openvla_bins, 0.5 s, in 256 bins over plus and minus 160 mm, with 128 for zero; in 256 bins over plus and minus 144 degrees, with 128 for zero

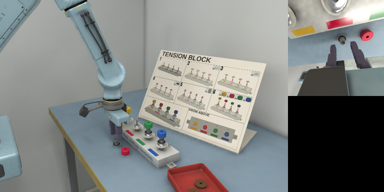R -102 119 804, -1 94 34, 54 29 -79, 34. Camera 427, 0 -94 -34

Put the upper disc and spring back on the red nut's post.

128 135 131 128 128 128 121
